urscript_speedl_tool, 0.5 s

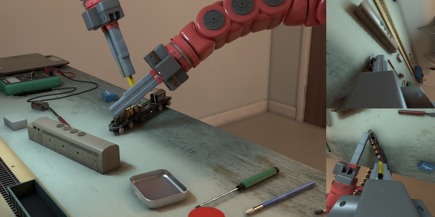R -77 191 804, 33 93 -16, -48 31 82, 10. L -90 240 712, -77 57 -27, -61 -78 11, 0. Camera 1140, -1 32 95, 100 3 0

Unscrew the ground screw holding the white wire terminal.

speedl(in_tool([0.000, 0.000, 0.000, 0.01, 0.01, -0.07]), a=5) # right
rq_move(253) # right
speedl(in_tool([0.000, 0.000, 0.000, 0.00, 0.00, 0.00]), a=5) # left
rq_move(255) # left
